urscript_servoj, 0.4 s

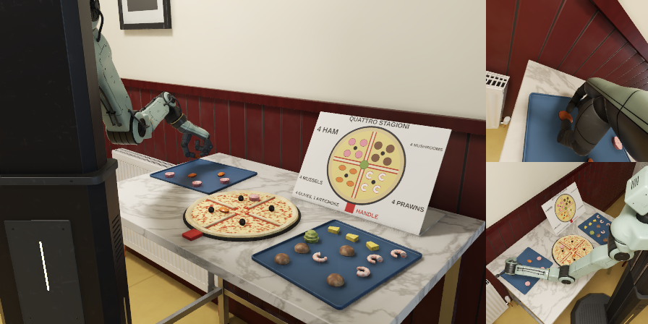R joints 7 31 68 -33 -82 63, 722 -181 903, 0 0 -100, 34 -94 0, 7, tips 22 38 129, 24 73 130, 8 54 76, -14 52 67. Torso joints 730. Base. Camera -917 -423 1390, 96 4 -29, 3 -100 -1
servoj([0.1228, 0.5453, 1.1823, -0.5757, -1.4250, 1.1032])
rq_move(241)
set_thumb([0.022, 0.038, 0.129])
set_index([0.024, 0.073, 0.130])
set_middle([0.008, 0.054, 0.076])
set_ring([-0.014, 0.052, 0.067])
set_torso([0.730])
set_base([0.000, 0.000, 0.0000])

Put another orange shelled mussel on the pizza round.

servoj([0.2054, 0.3011, 1.5839, -0.4978, -1.4641, 0.8522])
rq_move(255)
set_thumb([0.023, 0.042, 0.126])
set_index([0.025, 0.068, 0.128])
set_base([0.000, 0.000, 0.0003])
